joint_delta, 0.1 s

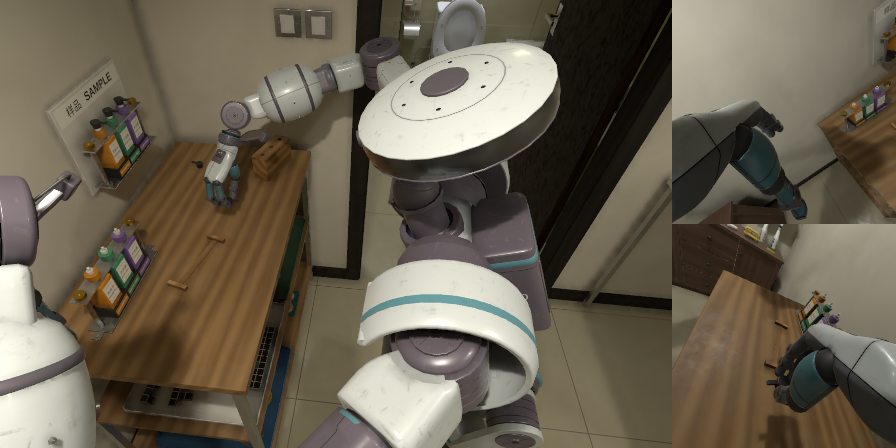R joints 124 72 -112 100 121 -50 -56, 664 -366 929, -1 0 -100, 36 93 0, 15, tips 22 38 153, 34 74 155, 8 74 154. L joints 100 56 -30 121 73 -113 46, 608 307 1306, 0 0 -100, -100 0 0, 119, tips 21 14 152, 30 -130 154, 6 -130 154. Torso joints 452. Base. Camera 157 497 1761, 14 -70 -70, -98 -20 1

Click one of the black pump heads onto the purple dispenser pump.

R500447509480493510551485t502523493i497488496m500489495 L485505499504498509500500 T507 B500500500
